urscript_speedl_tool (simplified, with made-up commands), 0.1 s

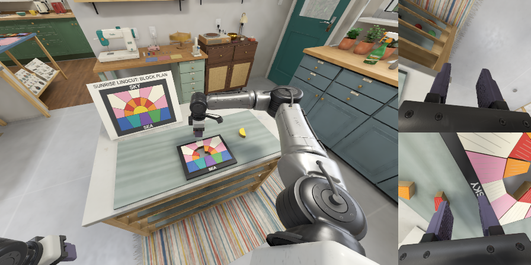R -3 504 470, 0 100 -1, 3 -1 -100, 42. L -378 501 -14, -1 100 0, -77 -1 -64, 42. Base. Head -60 47. Camera 1321, 0 74 68, 100 0 0

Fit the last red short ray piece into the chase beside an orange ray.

right: speedl(in_tool([-0.052, -0.119, 0.012, 0.01, 0.00, -0.26]), a=5)
right: rq_move(142)
left: speedl(in_tool([0.000, 0.000, 0.000, 0.00, 0.00, 0.00]), a=5)
left: rq_move(141)
set_base([0.000, 0.000, 0.00])
set_head([0.00, 0.00])
